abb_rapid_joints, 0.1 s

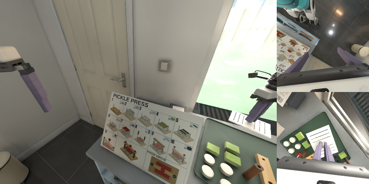R joints 113 59 -114 59 -78 93 -16, 513 -531 174, 0 0 -100, 23 -97 0, 11. L joints 151 64 -119 104 -60 111 -125, 360 355 334, 0 0 -100, -29 96 0, 128. Torso joints 387. Base. Camera 161 3 521, 86 3 -51, 3 -100 0
T_ROB_R: MoveAbsJ [113.5,59.0,-114.4,58.9,-78.0,92.7,-15.9], vmax, fine, tool0;
T_ROB_R: g_MoveTo 11.2;
T_ROB_L: MoveAbsJ [150.9,64.4,-118.9,103.7,-59.7,110.5,-124.7], vmax, fine, tool0;
T_ROB_L: g_MoveTo 128.0;
Set_torso [387.4];
Set_base [0.0,0.0,0.0];

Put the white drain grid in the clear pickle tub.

T_ROB_R: MoveAbsJ [114.0,58.3,-114.0,58.9,-77.8,93.7,-14.4], vmax, fine, tool0;
T_ROB_R: g_MoveTo 8.9;
